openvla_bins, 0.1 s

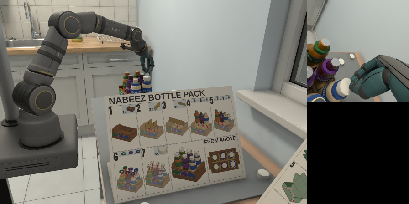R -34 -153 1226, -3 92 39, 66 -28 70, 2, tips 13 34 103, 18 47 104, 3 50 104. Base. Camera 540, 2 -92 -39

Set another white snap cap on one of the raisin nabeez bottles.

128 128 128 128 128 128 39 128 128 128 128 128 128 128 128 128 128 128 128
